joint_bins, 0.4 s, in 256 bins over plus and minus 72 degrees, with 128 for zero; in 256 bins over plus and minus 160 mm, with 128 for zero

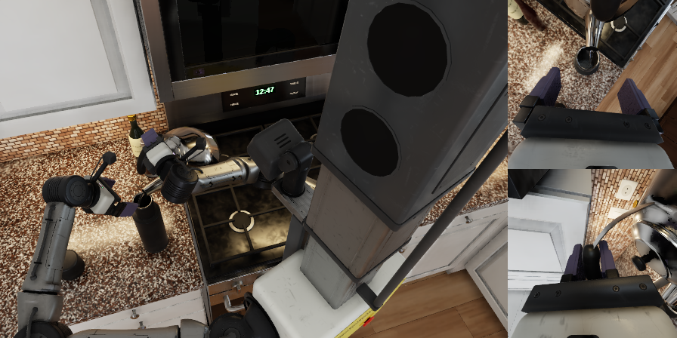R joints 77 -11 -61 94 -17 -103 -52, 559 126 454, 99 -10 -6, -9 -33 -94, 24. L joints 94 61 -75 101 120 -78 141, 515 264 351, 9 -61 -79, -99 -15 0, 94. Torso joints 417. Camera -154 360 1271, 47 -38 -80, -59 -80 4

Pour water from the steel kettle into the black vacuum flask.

128 128 128 128 128 128 128 0 128 128 128 128 128 128 128 255 128
